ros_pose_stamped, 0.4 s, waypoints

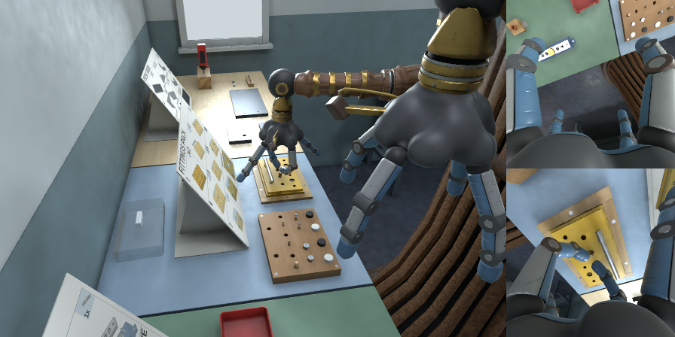R 453 -332 59, 0 0 -100, 21 -98 0, 13, tips 0 -16 163, 143 0 160, 0 16 163, -146 0 157. L 491 239 362, 0 0 -100, 26 -97 0, 195, tips 0 110 179, 110 0 179, 0 -110 179, -110 0 179. Base. Camera 785 516 672, -23 -80 -56, -96 28 -2
right_pose: {position: {x: 0.4527, y: -0.3318, z: 0.0592}, orientation: {x: -0.994, y: -0.106, z: 0.001, w: 0.001}}
right_gripper: {position: 0.0128}
right_thumb: {thumb_x: 0.0000, thumb_y: -0.0160, thumb_z: 0.1633}
right_index: {index_x: 0.1429, index_y: 0.0000, index_z: 0.1604}
right_middle: {middle_x: 0.0000, middle_y: 0.0165, middle_z: 0.1634}
right_ring: {ring_x: -0.1461, ring_y: 0.0000, ring_z: 0.1575}
left_pose: {position: {x: 0.4912, y: 0.2390, z: 0.3624}, orientation: {x: 0.991, y: 0.131, z: -0.002, w: 0.002}}
left_gripper: {position: 0.1954}
left_thumb: {thumb_x: 0.0000, thumb_y: 0.1097, thumb_z: 0.1788}
left_index: {index_x: 0.1098, index_y: 0.0000, index_z: 0.1788}
left_middle: {middle_x: 0.0000, middle_y: -0.1098, middle_z: 0.1788}
left_ring: {ring_x: -0.1098, ring_y: 0.0000, ring_z: 0.1788}
base: {forward: 0.0000, left: 0.0000, turn_left: 0.000}

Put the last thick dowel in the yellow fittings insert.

right_pose: {position: {x: 0.4892, y: -0.1919, z: 0.0800}, orientation: {x: -0.995, y: -0.102, z: 0.002, w: 0.001}}
right_thumb: {thumb_x: 0.0000, thumb_y: -0.0155, thumb_z: 0.1632}
right_index: {index_x: 0.1459, index_y: 0.0000, index_z: 0.1576}
right_middle: {middle_x: 0.0000, middle_y: 0.0169, middle_z: 0.1635}
right_ring: {ring_x: -0.1460, ring_y: 0.0000, ring_z: 0.1576}
left_pose: {position: {x: 0.4911, y: 0.2394, z: 0.3624}, orientation: {x: 0.991, y: 0.131, z: -0.002, w: 0.002}}
base: {forward: 0.0002, left: -0.0001, turn_left: 0.000}
